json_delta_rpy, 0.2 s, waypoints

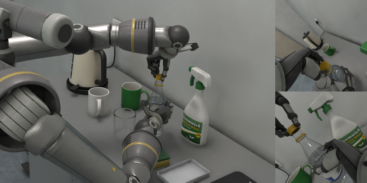R 820 12 117, 34 94 -10, 94 -34 1, 51, tips 13 7 106, 18 69 105, 4 70 105, -10 72 102, -23 73 92. L 815 4 231, 0 0 -100, -10 -99 0, 22, tips 13 -21 104, 19 -58 105, 4 -54 104, -8 -36 47, -19 -35 43. Camera -145 -1087 865, 56 70 -43, 80 -60 7

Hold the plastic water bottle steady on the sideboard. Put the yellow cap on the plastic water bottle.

{"right": {"position": {"x": 0.6, "y": -0.7, "z": -3.5}, "rotation": {"roll": 0.1, "pitch": 0.4, "yaw": -0.1}, "grip": 0.44, "thumb": {"thumb_x": -1.7, "thumb_y": 37.8, "thumb_z": -7.9}, "index": {"index_x": -1.2, "index_y": -18.9, "index_z": -3.0}, "middle": {"middle_x": -0.8, "middle_y": -9.3, "middle_z": -1.9}, "ring": {"ring_x": -0.3, "ring_y": -7.6, "ring_z": -0.6}, "little": {"little_x": -0.6, "little_y": -1.1, "little_z": 0.0}}, "left": {"position": {"x": -2.6, "y": 1.0, "z": -1.5}, "rotation": {"roll": -0.1, "pitch": 0.1, "yaw": 0.0}, "grip": 0.09, "thumb": {"thumb_x": 2.2, "thumb_y": -29.7, "thumb_z": -11.9}, "index": {"index_x": -1.8, "index_y": 19.4, "index_z": -6.9}, "middle": {"middle_x": 0.4, "middle_y": 9.1, "middle_z": -4.4}, "ring": {"ring_x": -0.1, "ring_y": 0.3, "ring_z": 0.2}, "little": {"little_x": 0.5, "little_y": 0.7, "little_z": 0.9}}}
